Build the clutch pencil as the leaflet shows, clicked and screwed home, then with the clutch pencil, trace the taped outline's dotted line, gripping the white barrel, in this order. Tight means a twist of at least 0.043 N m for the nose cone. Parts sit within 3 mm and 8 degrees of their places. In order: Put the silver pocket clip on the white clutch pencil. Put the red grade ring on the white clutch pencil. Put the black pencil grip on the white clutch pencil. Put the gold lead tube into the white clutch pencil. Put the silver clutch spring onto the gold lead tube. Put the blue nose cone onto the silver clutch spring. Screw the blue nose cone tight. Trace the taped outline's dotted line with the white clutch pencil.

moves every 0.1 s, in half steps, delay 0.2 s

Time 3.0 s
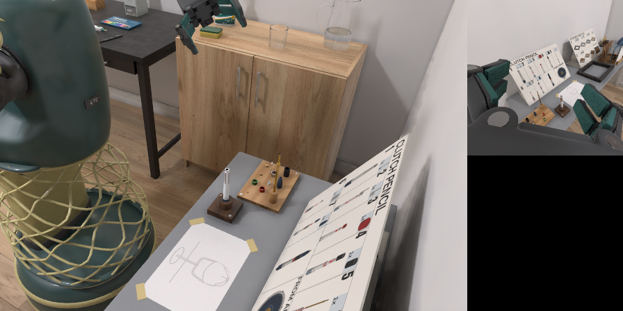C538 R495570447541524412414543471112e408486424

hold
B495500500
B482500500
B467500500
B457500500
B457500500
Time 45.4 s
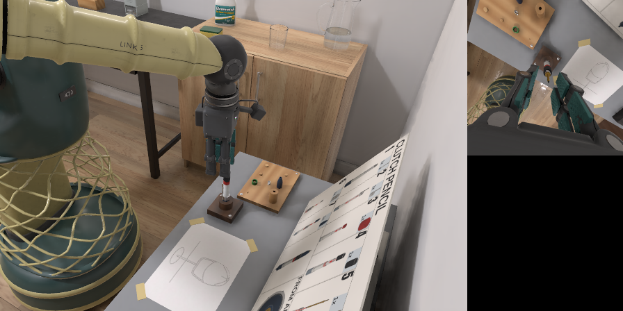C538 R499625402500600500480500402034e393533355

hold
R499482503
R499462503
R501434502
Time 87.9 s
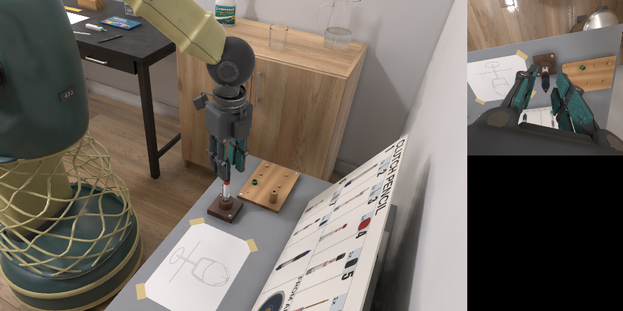C538 R503625401500600500580500560034e404499415

Re516498563
Re516500563
Re518504562
Re518506562
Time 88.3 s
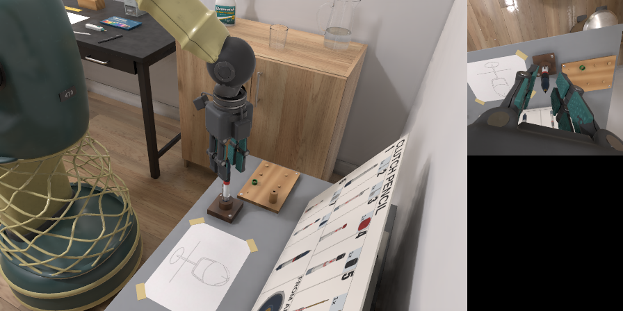C538 R503625402500600500580500560034e408498428

Re518506560
R498502501497498497500
R496504502494494492500
R493508503492490482500
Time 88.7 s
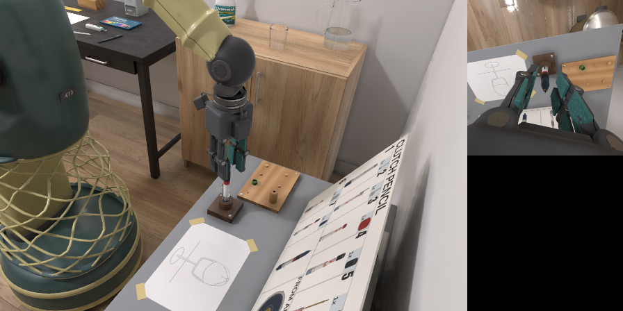C538 R503625402500600500580500559034e411499441

R491510504491486475500
R490512507488482473500
R489514505485482471500
R490516507483482470500
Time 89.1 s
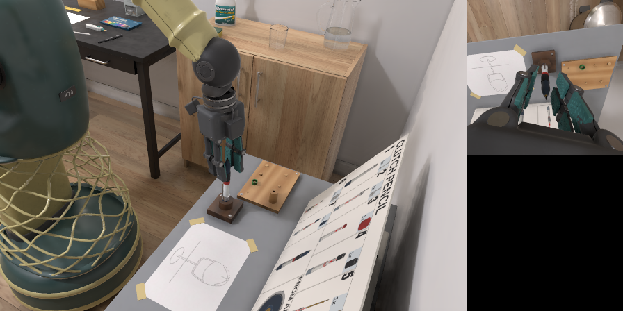C538 R502627402512599496576494565034e407496443

R489516505483482470500
R489516505484482472500
R491518504482484473500
R491518504482484473500
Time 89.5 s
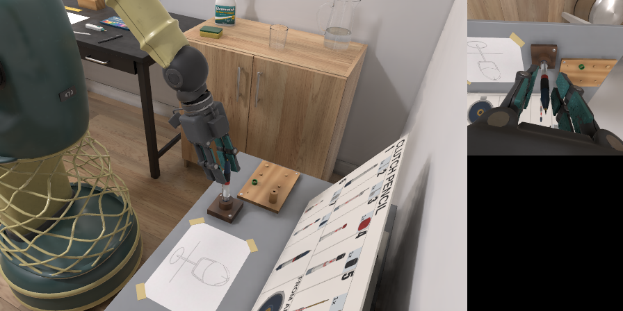C538 R500630403534593487563487576034e400491441

R492518506479484472500
R493518503479486472500
R493520503478486475500
R495522502478486475500
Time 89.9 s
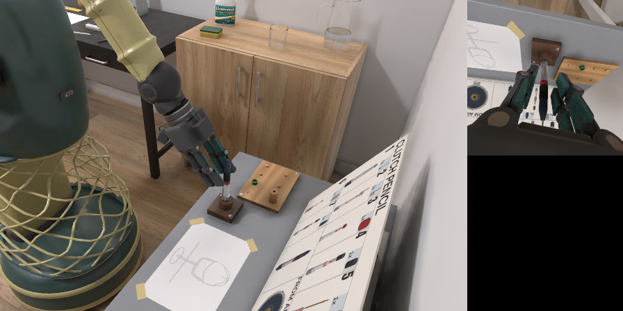C538 R498635404557580480549487586034e398491438

R494522501477488473500e536522502
R494520501475488474500e540526498
R496520500477490477500e546530500
R497516499481494482500e542528506
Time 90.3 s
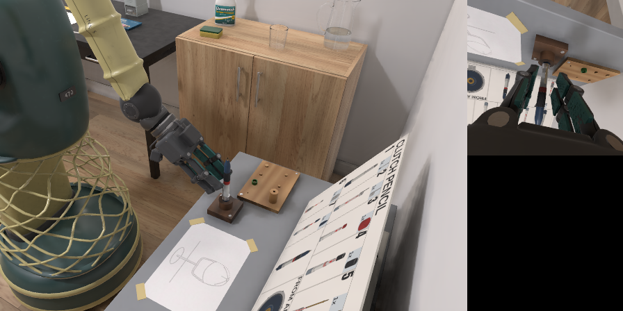C538 R496639404571566475539492592034e403493438

R498512501488496488500e533522510
R498504501493498494500e517512508
hold
R500500500499500498500
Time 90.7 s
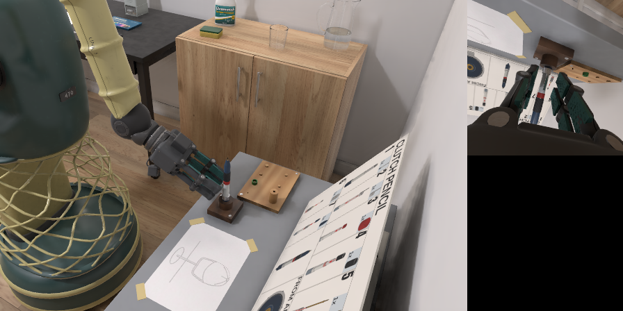C538 R496642404581552472533500594034e411499439

hold
hold
R505504498500500500490
R514510496
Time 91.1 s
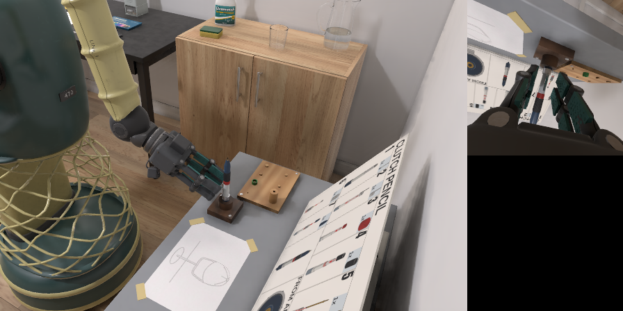C538 R496642404582550471533500594034e412500439

R517514495
R514514496
hold
R502500499
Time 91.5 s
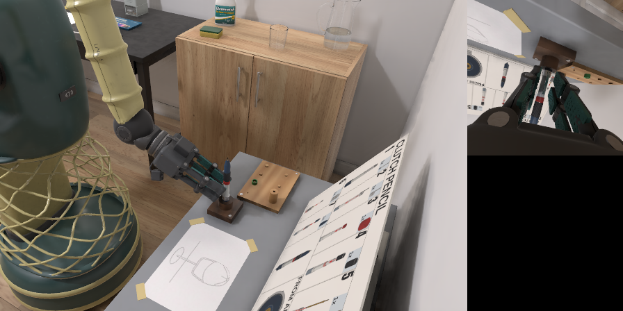C538 R498645403582550471533500594024e415502438

R500498500500500500476
R500500500
hold
hold
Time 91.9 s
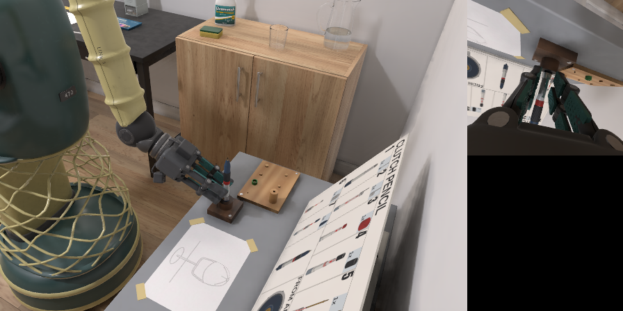C538 R499645403582550471533500594022e416502438

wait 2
R500492500
R500482500
R501474502
R501472502
